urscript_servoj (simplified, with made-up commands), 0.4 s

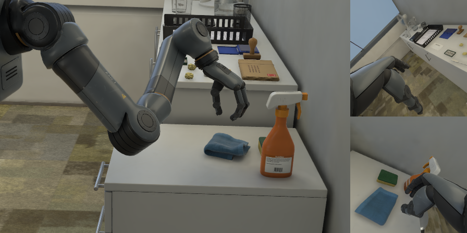R joints -10 41 22 115 6 -115 84, 345 -602 139, 0 1 -100, -21 -98 -1, 30, tips 17 24 124, 26 70 124, 6 70 124, -15 71 121. L joints 120 31 -71 54 -96 90 -131, 600 -89 500, 0 0 -100, -100 0 0, 96, tips 17 13 122, 29 -106 123, 6 -107 125, -18 -107 121. Torso joints 452. Camera -1107 -694 654, 93 15 -35, 17 -99 3
right: servoj([-0.1777, 0.7084, 0.3836, 2.0091, 0.0992, -2.0021, 1.4584])
right: rq_move(176)
right: set_thumb([0.017, 0.024, 0.124])
right: set_index([0.026, 0.070, 0.124])
right: set_middle([0.006, 0.070, 0.124])
right: set_ring([-0.015, 0.071, 0.121])
left: servoj([2.0858, 0.5334, -1.2478, 0.9420, -1.6754, 1.5629, -2.2812])
left: rq_move(0)
left: set_thumb([0.017, 0.013, 0.122])
left: set_index([0.029, -0.106, 0.123])
left: set_middle([0.006, -0.107, 0.125])
left: set_ring([-0.018, -0.107, 0.121])
set_torso([0.452])

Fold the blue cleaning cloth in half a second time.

right: servoj([-0.1451, 0.7044, 0.3799, 1.9112, 0.1261, -1.9385, 1.4463])
right: set_thumb([0.017, 0.023, 0.124])
right: set_middle([0.006, 0.070, 0.125])
right: set_ring([-0.015, 0.070, 0.121])
left: servoj([2.0859, 0.5323, -1.2480, 0.9406, -1.6756, 1.5628, -2.2816])
